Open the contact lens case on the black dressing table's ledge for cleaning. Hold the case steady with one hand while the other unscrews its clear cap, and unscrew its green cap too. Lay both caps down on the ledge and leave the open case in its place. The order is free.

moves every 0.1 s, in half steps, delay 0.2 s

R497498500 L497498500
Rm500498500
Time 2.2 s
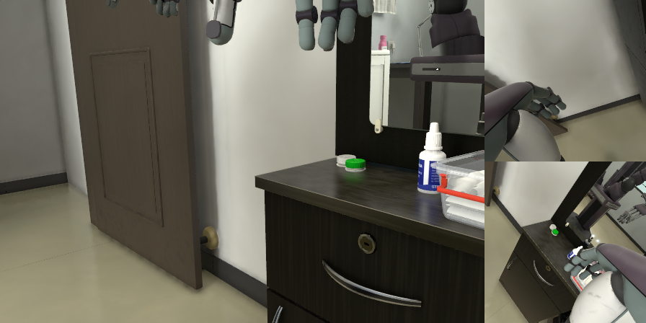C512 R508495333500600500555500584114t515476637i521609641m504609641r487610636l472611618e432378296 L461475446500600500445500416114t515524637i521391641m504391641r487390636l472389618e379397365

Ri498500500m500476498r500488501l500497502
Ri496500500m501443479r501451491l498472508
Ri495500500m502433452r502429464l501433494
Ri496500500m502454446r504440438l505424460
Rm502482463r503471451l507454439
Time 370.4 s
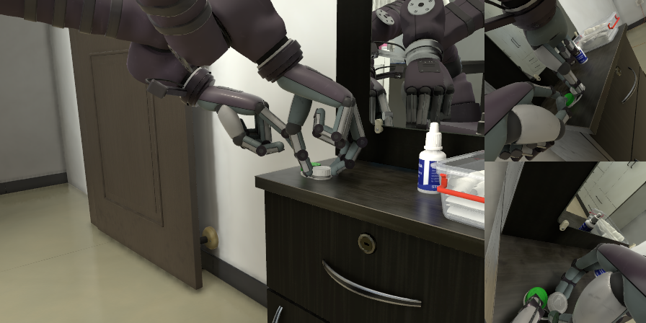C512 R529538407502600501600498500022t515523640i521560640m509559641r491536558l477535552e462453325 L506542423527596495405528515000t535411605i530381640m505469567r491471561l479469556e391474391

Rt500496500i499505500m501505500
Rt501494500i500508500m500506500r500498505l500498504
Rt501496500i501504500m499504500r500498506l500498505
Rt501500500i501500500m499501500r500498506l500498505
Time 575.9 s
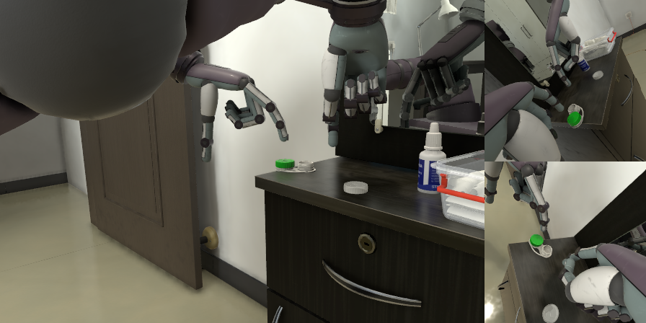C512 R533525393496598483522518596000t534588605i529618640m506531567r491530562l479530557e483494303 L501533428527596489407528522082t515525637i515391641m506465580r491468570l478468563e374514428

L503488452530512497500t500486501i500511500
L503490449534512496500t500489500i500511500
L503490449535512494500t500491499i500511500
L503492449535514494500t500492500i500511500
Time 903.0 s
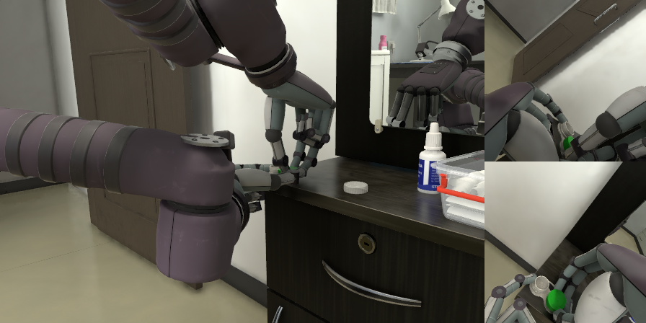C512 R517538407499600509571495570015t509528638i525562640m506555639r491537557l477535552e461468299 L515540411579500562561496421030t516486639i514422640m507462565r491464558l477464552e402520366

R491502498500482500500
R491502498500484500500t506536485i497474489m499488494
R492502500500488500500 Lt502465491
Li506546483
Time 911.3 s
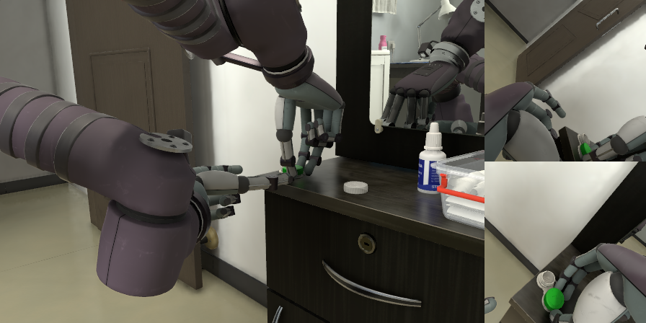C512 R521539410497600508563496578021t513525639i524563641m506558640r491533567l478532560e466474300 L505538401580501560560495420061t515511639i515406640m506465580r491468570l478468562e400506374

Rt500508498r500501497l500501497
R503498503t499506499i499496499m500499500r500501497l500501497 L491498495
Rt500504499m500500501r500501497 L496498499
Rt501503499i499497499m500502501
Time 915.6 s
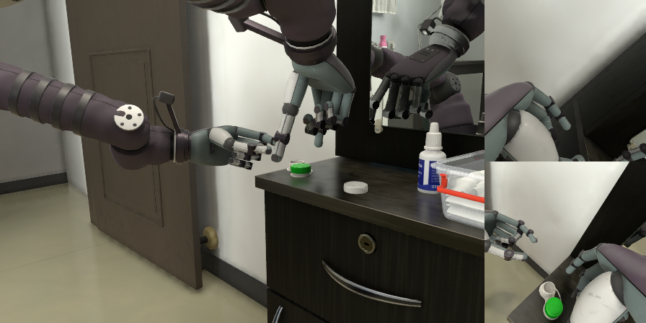C512 R522531413483598512559500581080t515477638i515608641m507535586r491532570l478532562e471481303 L513537445588512454454500411022t515485640i515431641m506465580r491468570l478468563e369499427

hold
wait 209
Rt499517502i500489500
R500498500t499519502i500487500
Ri500488500
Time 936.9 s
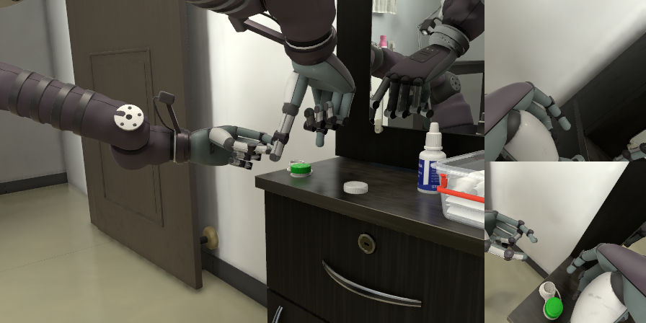C512 R522531413483598512559500581082t515475637i515609640m507535580r491532570l478532562e471481303 L513537445588512454454500411022t515485640i515431641m506465580r491468570l478468563e369499427

Rt500510500i500488500
R497498500t500510500i500487500
Rt500512500i500488500
Rt500512500i500488500
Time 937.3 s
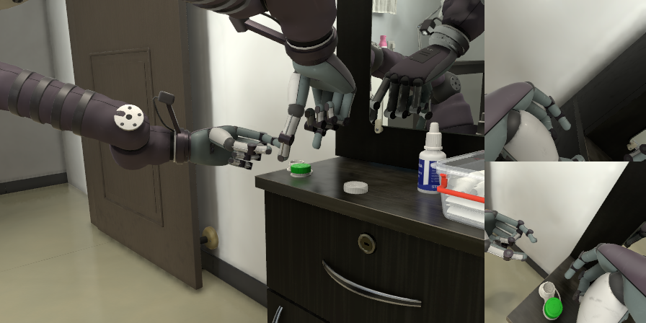C512 R522531413483598512559500581052t514496639i515591640m507535580r491532570l478532562e471481303 L513537445588512454454500411022t515485640i515431641m506465580r491468570l478468563e369499427

Rt500510500i500488500
R499498499i500488500
Rt500504500i500495500
Rt500503500i500495500
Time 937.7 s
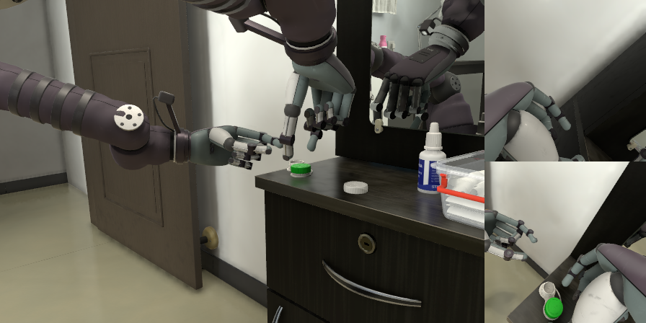C512 R522531413483598512559500581030t514510639i515575641m507535580r491532570l478532562e471481303 L513537445588512454454500411022t515485640i515431641m506465580r491468570l478468563e369499427

Rt500495500i500499500
Rt501499500i501492499m500500499r500500499l500500499
Rt500501500i500499500m500501500r500501500l500500501
Rt501502500r500501500l500500501
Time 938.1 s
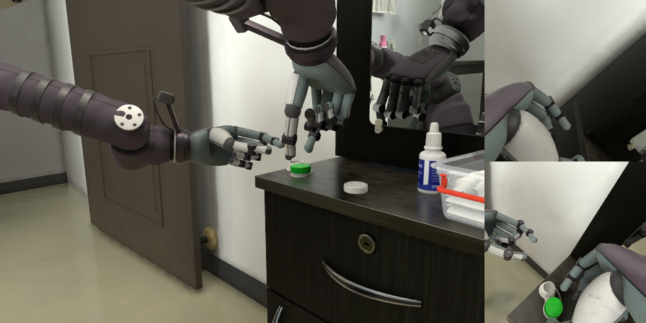C512 R522531413483598512559500581025t514513639i515569641m507535580r491532570l478532562e471481303 L513537445588512454454500411022t515485640i515431641m506465580r491468570l478468563e369499427

Rt500503500m500500501r500500501l500500501
Rt500503500i500498500m500499500r500499500l500500499
Rt501509499i501491498m500500497r500500497l500500497
Rt500502500i500501500m500500499r500500499l500500499
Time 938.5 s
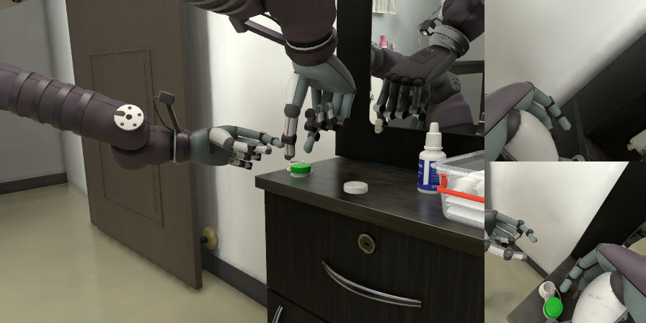C512 R522531413483598512559500581024t515513639i515568640m507535580r491533570l478532563e471481303 L513537445588512454454500411022t515485640i515431641m506465580r491468570l478468563e369499427

R499500501m500500501r500500501l500500501
Rm500500502
R500502500r500500501
R500500500t500499500
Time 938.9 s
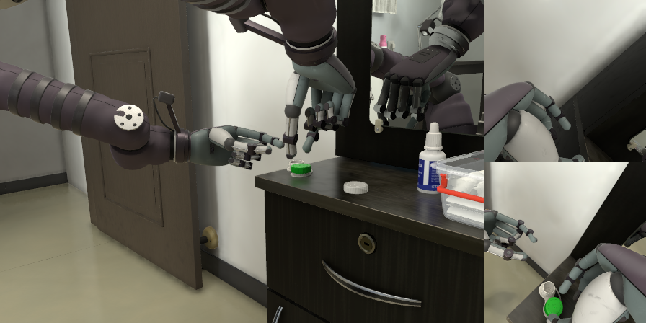C512 R522532413483598512559500581020t515517639i515568640m507535580r491532570l478532562e471481303 L513537445588512454454500411022t515485640i515431641m506465580r491468570l478468563e369499427

R500502500
hold
R501502501
hold
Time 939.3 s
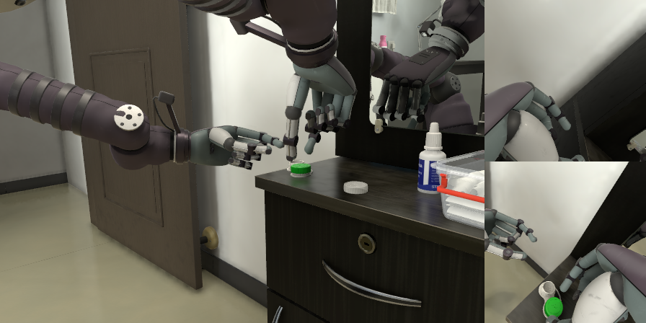C512 R522532413483598512559500581021t515516639i515569640m507535580r491532570l478532563e471481303 L513537445588512454454500411022t515485640i515431641m506465580r491468570l478468563e369499427

R501502501
hold
hold
R499500501
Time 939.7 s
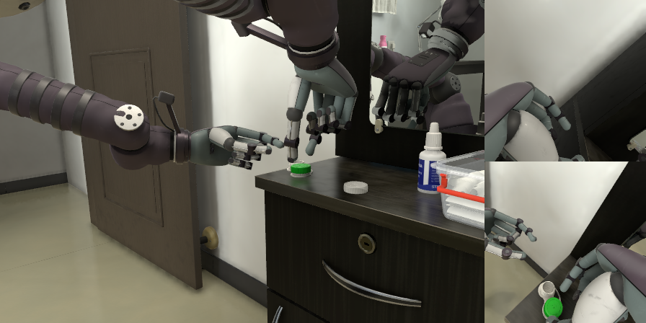C512 R523533413483598512559500581022t515516639i515569640m507535580r491532570l478532563e471482303 L513537445588512454454500411022t515485640i515431641m506465580r491468570l478468563e369499427

R497502500
R499506499
R499508499
R499510499
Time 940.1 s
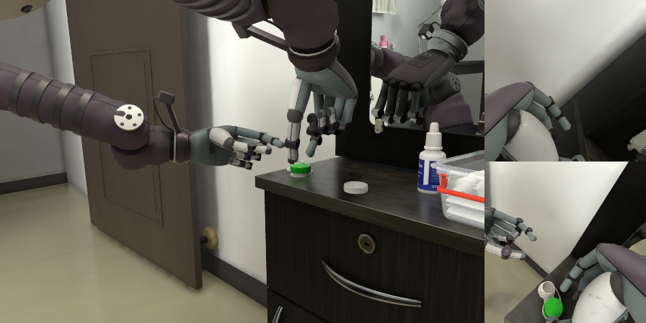C512 R523533413483598512559500581022t515516639i515569640m507535580r491532570l478532563e471482303 L513537445588512454454500411022t515485640i515431641m506465580r491468570l478468563e369499427

R497510500
R497510500
R497510500
R499510499
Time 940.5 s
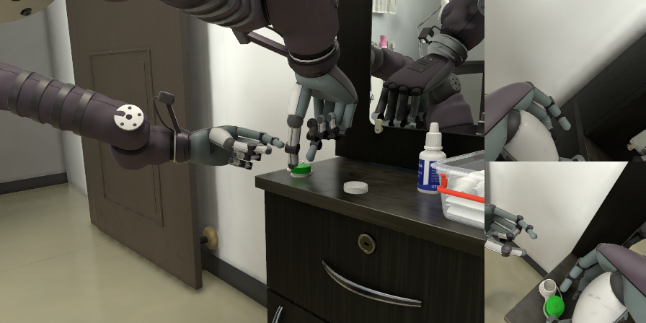C512 R523535413483598512559500581022t515516639i515569640m507535580r491532570l478532563e472482303 L513537445588512454454500411022t515485640i515431641m506465580r491468570l478468563e369499427

R499508499
R499508499
hold
R497504500
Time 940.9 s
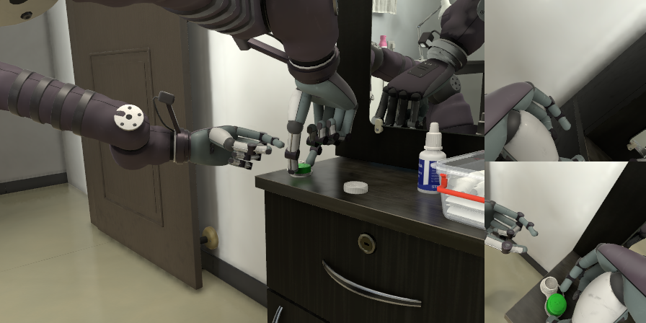C512 R523537413483598512559500581022t515516639i515569640m507535580r491532570l478532563e472483303 L513537445588512454454500411022t515485640i515431641m506465580r491468570l478468563e369499427

hold
hold
R499500499
Rt500504500i500496500
Ri500497500m500500499
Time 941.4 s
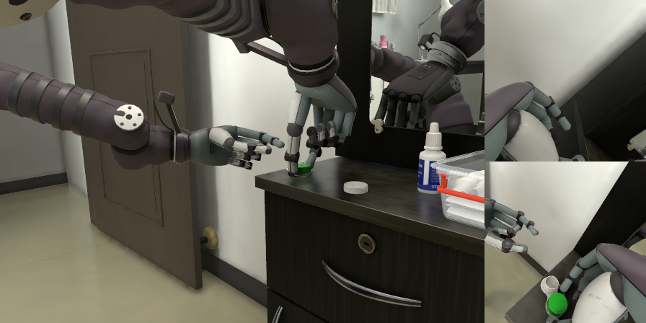C512 R523538413483598512559500581021t515516639i515568640m507535580r491532570l478532563e472483303 L513537445588512454454500411022t515485640i515431641m506465580r491468570l478468563e369499427

Rt501509499i501491498m500500497r500500497l500500497
Rt501515498i502486496m500500496r500500496
Rt501517497i502484495m500500496l500500497
Rt500515497i501486496m500500496r500501496l500501497
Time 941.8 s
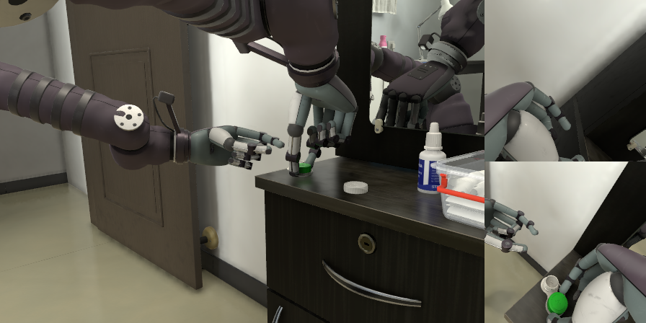C512 R523538413483598512559500581012t516522639i516562639m507535577r491532568l478532560e472483303 L513537445588512454454500411022t515485640i515431641m506465580r491468570l478468563e369499427

Rt500513497i500488496m500500496l500501497
Rt500510498i500491498m500500496r500501497l500501497
Rt501506499i501494499m500500496r500501497l500501497
Rt501504499i501496499m500500496r500501497l500501497
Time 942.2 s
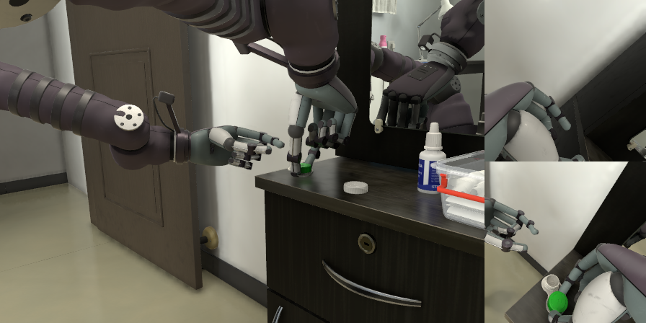C512 R523538413483598512559500581011t515523639i515562639m507535573r491533564l478533557e472483303 L513537445588512454454500411022t515485640i515431641m506465580r491468570l478468563e369499427

Rt501503499i501497499m500501497r500501497
R497500500t500502500i500498500m500501499l500501499
Ri500497499m500501502r500500501l500500501
Rt500508499i500492498
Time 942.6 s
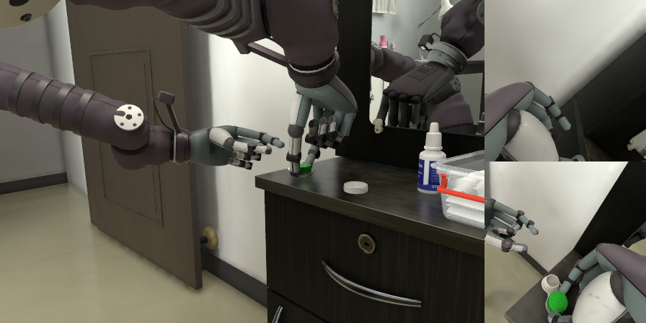C512 R523538413483598512559500581013t516522639i516563640m507536568r491534560l478534554e472483303 L513537445588512454454500411022t515485640i515431641m506465580r491468570l478468563e369499427

Rt501515497i501486495m500500501r500500501
Rt501516496i501485495m500500498r500501498l500501499
Rt501517496i502484495m500501497r500501497l500501498
Rm500501497
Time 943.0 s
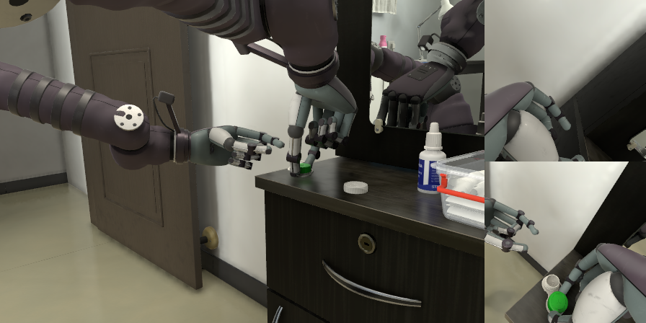C512 R523538413483598512559500581012t515523639i515562640m507536570r491535561l478534555e472483303 L513537445588512454454500411022t515485640i515431641m506465580r491468570l478468563e369499427

Rm500501498r500501498l499501498
Rm500500498
hold
hold
R501498501500508500500
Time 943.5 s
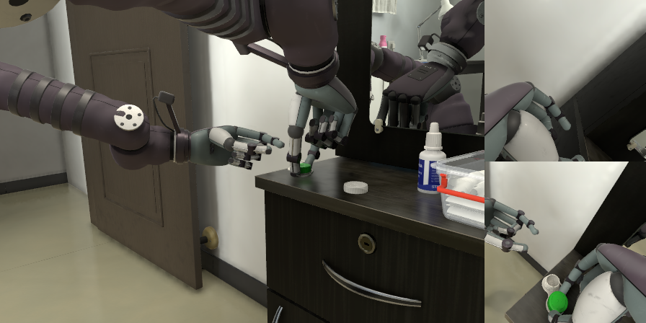C512 R523538413483598512559500581012t515523639i515561640m507537566r491536558l477536552e472483303 L513537445588512454454500411022t515485640i515431641m506465580r491468570l478468563e369499427

R504498504500518500500
R506498508500532500500e488476513
R508498512500542500500
R509498514500546500500
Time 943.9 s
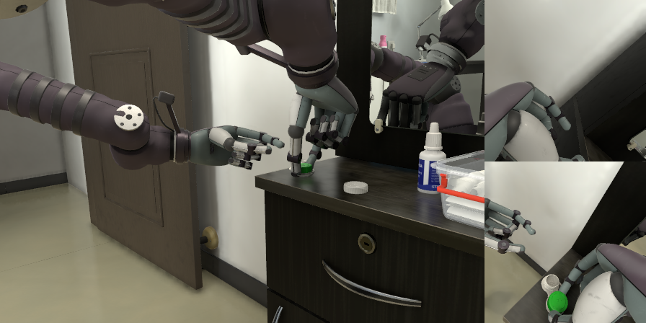C512 R524538414484598514565500576012t515523639i515561640m507537566r491536558l477536552e471481304 L513537445588512454454500411022t515485640i515431641m506465580r491468570l478468563e369499427

R511498512500548500500
R512498514501550499500
R512498514500550497500
R511498515500550497500e490488537
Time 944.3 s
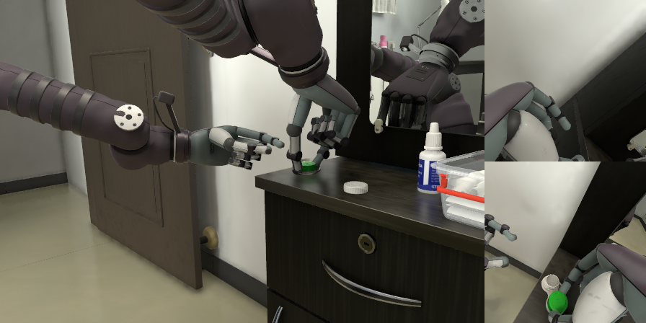C512 R526538416488598517583501556012t515523639i515561640m507537566r491536558l477536552e467475308 L513537445588512454454500411022t515485640i515431641m506465580r491468570l478468563e369499427

R509496514500550500500e496496537
R509496514500550500500
R511496515500550500500
R509498517499550499500
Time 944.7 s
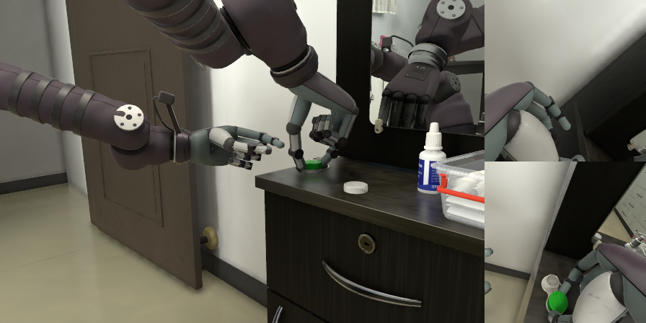C512 R528538419493598520594500534012t515523639i515561640m507537566r491536558l477536552e466473312 L513537445588512454454500411022t515485640i515431641m506465580r491468570l478468563e369499427

R509498519499550499500
R508498521500550500500
R508498524500550500500
R508498524500550500500
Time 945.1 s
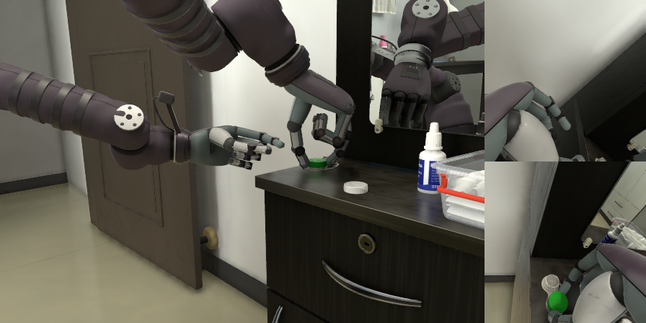C512 R530538421498598521600500507012t515523639i515561640m507537566r491536558l477536552e466474319 L513537445588512454454500411022t515485640i515431641m506465580r491468570l478468563e369499427

R507498525499550499500e506534570
R507498525499550499500
R507500525499550499500
R508500524500548500500
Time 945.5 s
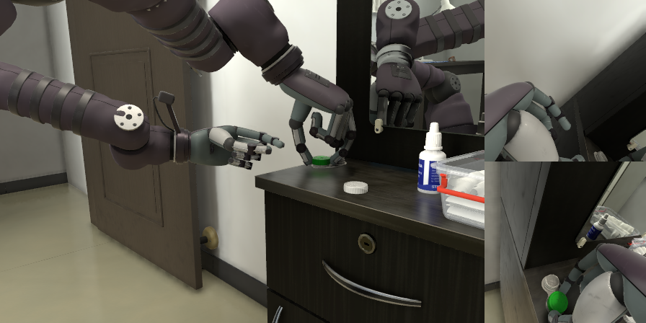C512 R532538425504598520598501479012t515523639i515561640m507537566r491536558l477536552e466477329 L513537445588512454454500411022t515485640i515431641m506465580r491468570l478468563e369499427

R507500522500544500500
R505500518500536500500
R502500515499530499500
R502498510
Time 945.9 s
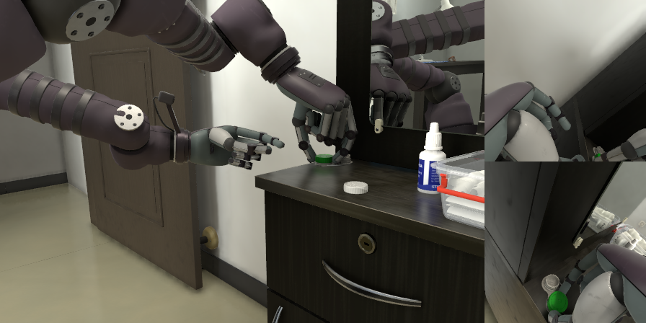C512 R534538429509598519588501452012t515523639i515561640m507537566r491536558l477536552e465484344 L513537445588512454454500411022t515485640i515431641m506465580r491468570l478468563e369499427

Rt502517496
R499498501500504500500
hold
hold
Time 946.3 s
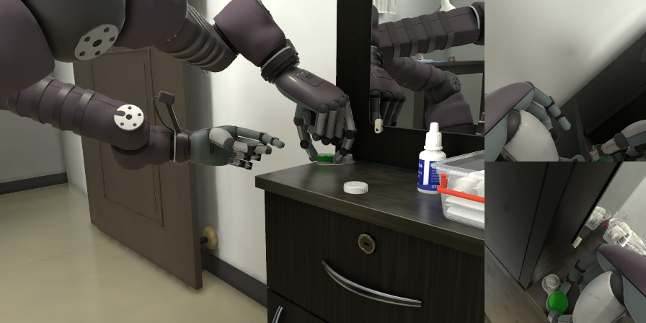C512 R534538430511598517584500445012t515523639i515561640m507537566r491536558l477536552e464486349 L513537445588512454454500411022t515485640i515431641m506465580r491468570l478468563e369499427

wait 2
R500500500
R501498501
hold
R502498504
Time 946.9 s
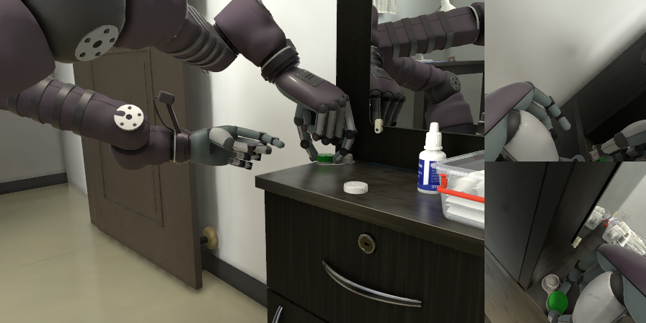C512 R534538431511598517583500445012t515523639i515561640m507537566r491536558l477536552e464486349 L513537445588512454454500411022t515485640i515431641m506465580r491468570l478468563e369499427

hold
R503500503
hold
R503500503
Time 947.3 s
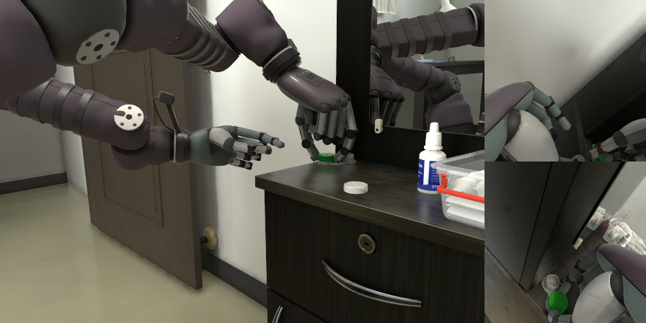C512 R535538431511598517583500445012t516523639i515561640m507537566r491536558l477536552e464487350 L513537445588512454454500411022t515485640i515431641m506465580r491468570l478468563e369499427

hold
R502498504
R499498499
hold
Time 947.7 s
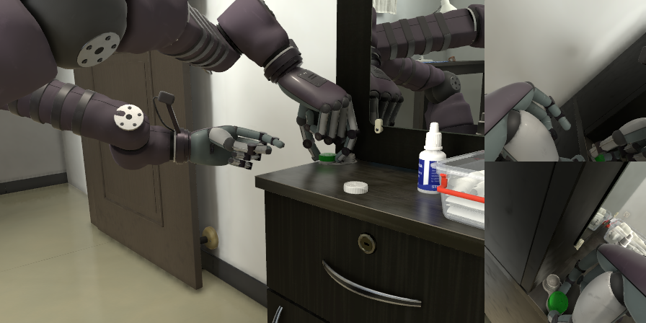C512 R536538431511598517583500445012t515523639i515561640m507537566r491536558l477536552e464488351 L513537445588512454454500411022t515485640i515431641m506465580r491468570l478468563e369499427

R497498497
hold
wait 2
L505498494
L514500491
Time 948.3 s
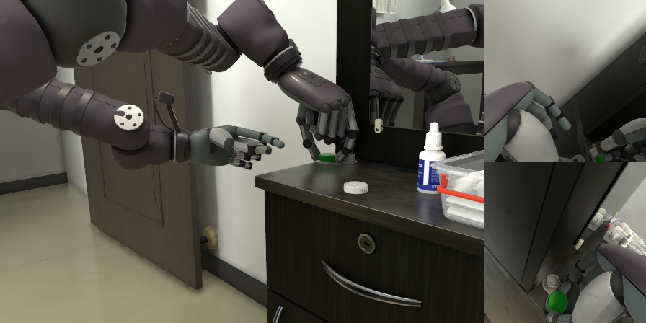C512 R535538431511598517583500445012t516523639i515561640m507537566r491536558l477536552e464487351 L513537445588512454454500411022t515485640i515431641m506465580r491468570l478468563e369499427

L523500483
L532502480500502500500
L537500477
L537502477
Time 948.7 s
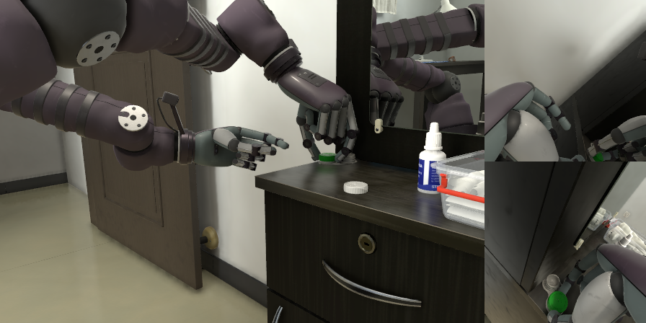C512 R535538431511598517583500445012t516523639i515561640m507537566r491536558l477536552e464487351 L515537443588512454454500411022t515485640i515431641m506465580r491468570l478468563e371500426

L538500475
L537504477
L536502476500502500500
L533502479
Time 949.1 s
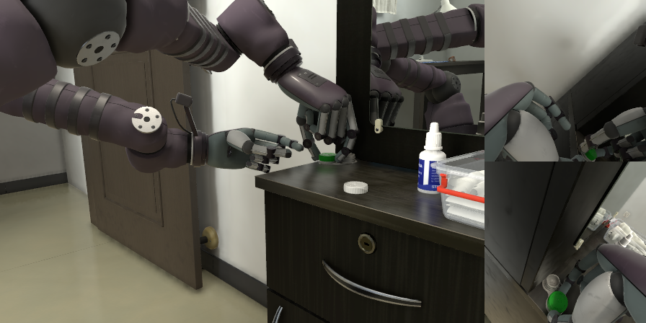C512 R535538431511598517583500445012t516523639i515561640m507537566r491536558l477536552e464487351 L523538439588512453453500412022t515485640i515431641m506465580r491468570l478468563e377503421

L527500482
L522500485
hold
hold
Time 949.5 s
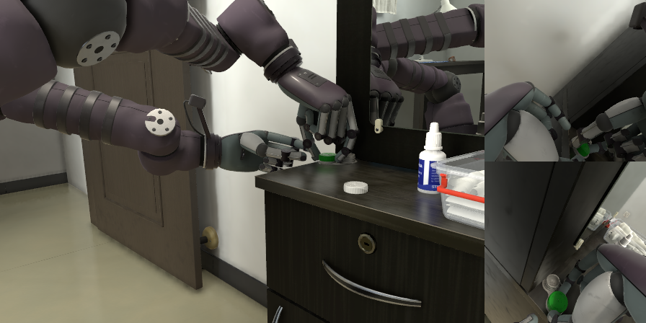C512 R535538431511598517583500445012t516523639i515561640m507537566r491536558l477536552e464487351 L528538436587512452452500412022t515485640i515431641m506465580r491468570l478468563e382507417

hold
hold
L503498497
L507498495
L514500491
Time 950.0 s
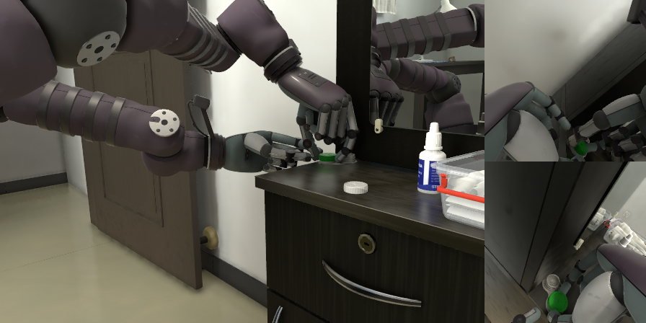C512 R535538431511598517583500445012t516523639i515561640m507537566r491536558l477536552e464487351 L529539435587512453452500412022t515485640i515431641m506465580r491468570l478468563e383507416

L517500491
L517500491
L511500494
L507498495
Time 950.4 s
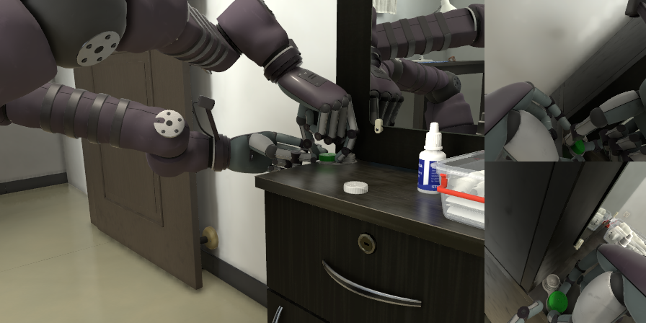C512 R535538431511598517583500445012t516523639i515561640m507537566r491536558l477536552e464487351 L531539434587512453452500412022t515485640i515431641m506465580r491468570l478468563e385509414

hold
hold
hold
hold
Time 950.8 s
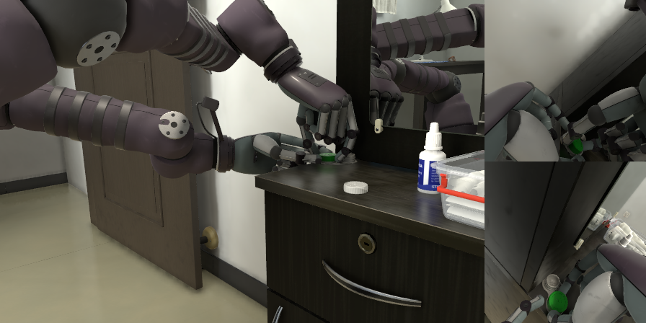C512 R535538431511598517583500445012t516523639i515561640m507537566r491536558l477536552e464487351 L533539434587512453452500412022t515485640i515431641m506465580r491468570l478468563e386510412

L500498497
L503498497
L505498494
L507498495
L507498493
L507498495
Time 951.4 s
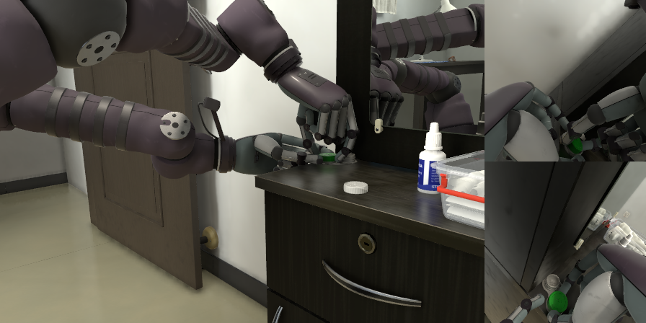C512 R535538431511598517583500445012t516523639i515561640m507537566r491536558l477536552e464487351 L533539433587512453452500412022t515485640i515431641m506465580r491468570l478468563e387511411

hold
hold
L499496499
hold
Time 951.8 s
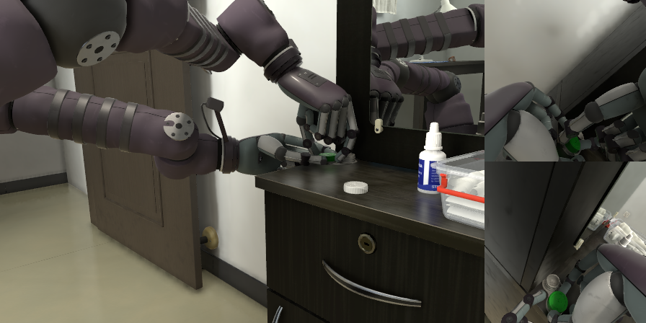C512 R535538431511598517583500445012t516523639i515561640m507537566r491536558l477536552e464487351 L535540432587512453452500412022t515485640i515431641m506465580r491468570l478468563e388512410

hold
Lt500494500i500506500
Li500510500
Lt500494500i500505500
Lt500495500i500502500
Lt500495500i500500499
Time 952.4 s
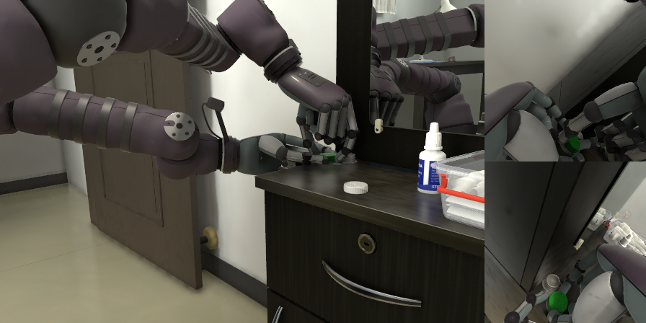C512 R535538431511598517583500445012t516523639i515561640m507537566r491536558l477536552e464487351 L535539432587512453452500412015t515481640i515437641m506465580r491468570l478468563e388512409

Lt500497499i500506498
Lt500491497i501513496m500500497r500500497l500499497
Lt501485496i502519494m500500496r500500496
Lt501484496m500500496l500500497
Lt501484496i502518494m500500496r500499496l500499497
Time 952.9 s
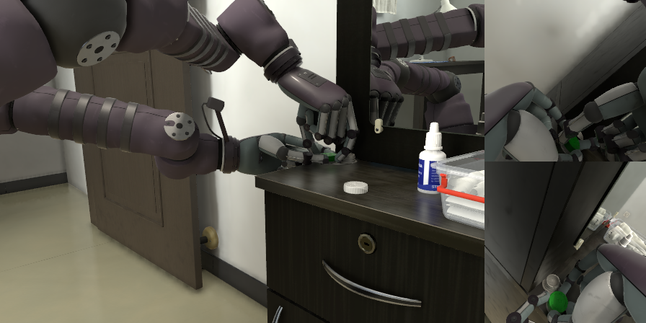C512 R535538431511598517583500445012t516523639i515561640m507537566r491536558l477536552e464487351 L535539432587512453452500412012t515478639i515438640m506465578r491468568l478468561e388512409

Lm500500496
Lm500500496r500499497l500499497
Lm500500496r500499497l500499497
hold
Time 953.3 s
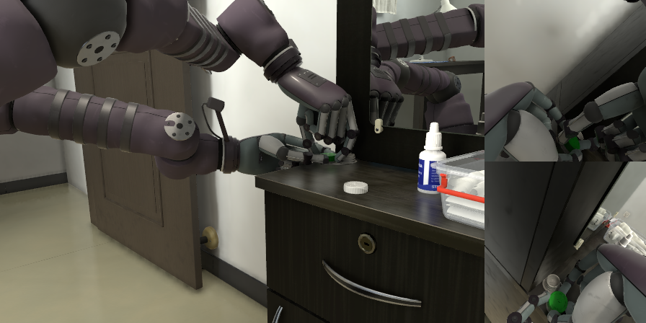C512 R535538431511598517583500445012t516523639i515561640m507537566r491536558l477536552e464487351 L535539432587512453453500412011t515478639i515439640m507465572r491467563l478467557e389512409

Lm500499496r500499497l500499497
hold
Lm500499497r500499497l500499498
hold
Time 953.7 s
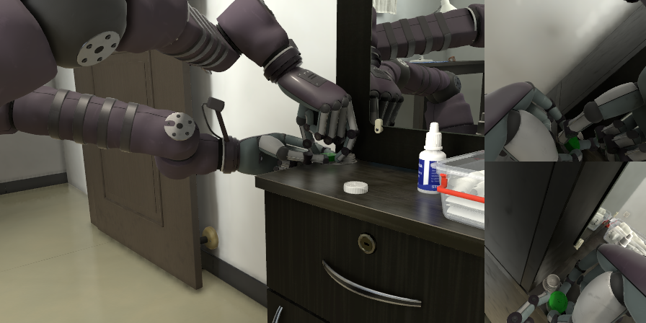C512 R535538431511598517583500445012t516523639i515561640m507537566r491536558l477536552e464487351 L535539432587512453453500412011t515478639i515439640m507464568r491466560l478465554e389512409

Lm500499499r500498498l499499499
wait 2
R499500499t501526493i503476490m500500501 L497498500t502475493i504526489r500500501
R499502499t502533489i504469485 Lt503468489i505533484
Rt502534488i504468484 Lt503467489i505534483
Rt502535488i504467484 L497498500t503466488i504534483
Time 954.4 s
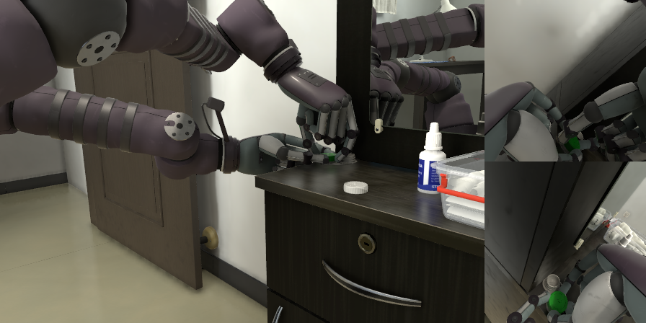C512 R535538431511598517583500445011t516523640i516561640m507537566r491536558l477536552e464487351 L535540432587512453452500412011t515477639i516439640m507463566r491463558l477464552e389512409

Rm500500499 Lr500500499
hold
hold
R499500501t503543482i505461478 Lt504459483i507541477
Rt503545481i505460477 Lt504457482i508542476
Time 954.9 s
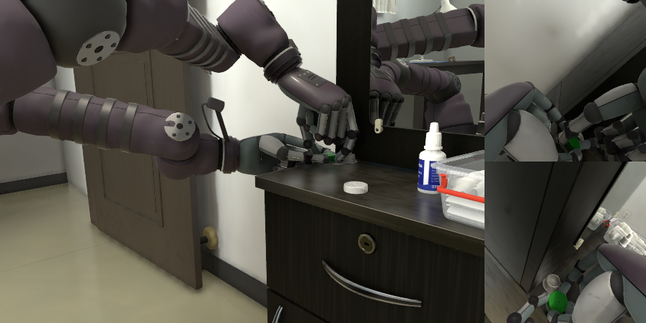C512 R535538431511598517583500445011t516523640i516560640m507537566r491536558l477536552e464487350 L535539432587512453452500412011t515477639i514439640m507463566r491464557l477464552e389512409

Ri505459477 L499498501i507543475
hold
hold
hold
hold
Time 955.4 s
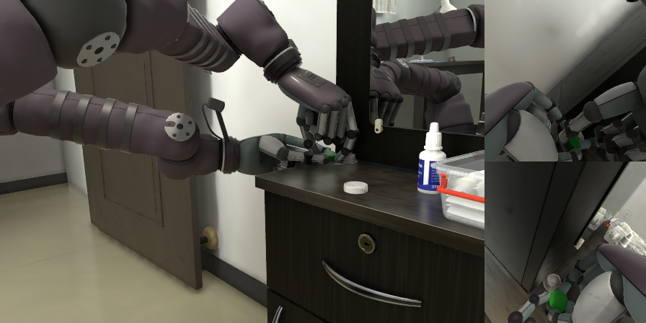C512 R535538432511598517583500445010t516524639i516561640m507537565r491536558l477536552e464488351 L535540433587512453452500412010t515476639i515439640m507463566r491464557l477464552e389513409

hold
R499500499500496500500 L497498500501496501500
R499500499500492500500 L497498500501492501500
R501502499500488500500 L497498500500490500500
R501502499500486500500 L499498501500488500500
R500502500500486500500 L497498503500488500500
